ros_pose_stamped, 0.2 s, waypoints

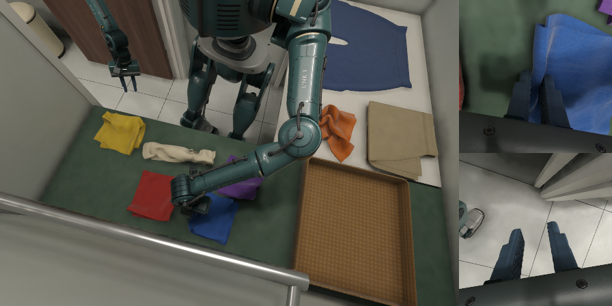R 239 -355 737, 31 7 -95, 69 -70 17, 29. L 545 185 794, 8 11 -99, -21 97 9, 12. Base. Camera 575 290 1530, -33 -13 -93, -48 88 5
right_pose: {position: {x: 0.2386, y: -0.3546, z: 0.7365}, orientation: {x: 0.909, y: 0.386, z: 0.156, w: 0.030}}
right_gripper: {position: 0.0287}
left_pose: {position: {x: 0.5447, y: 0.1852, z: 0.7944}, orientation: {x: -0.103, y: 0.992, z: 0.051, w: 0.044}}
left_gripper: {position: 0.0123}
base: {forward: 0.0000, left: 0.0000, turn_left: 0.000}

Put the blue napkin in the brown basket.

right_pose: {position: {x: 0.2385, y: -0.3544, z: 0.7367}, orientation: {x: 0.909, y: 0.386, z: 0.156, w: 0.030}}
left_pose: {position: {x: 0.5442, y: 0.1883, z: 0.7924}, orientation: {x: -0.103, y: 0.992, z: 0.052, w: 0.044}}
left_gripper: {position: 0.0063}
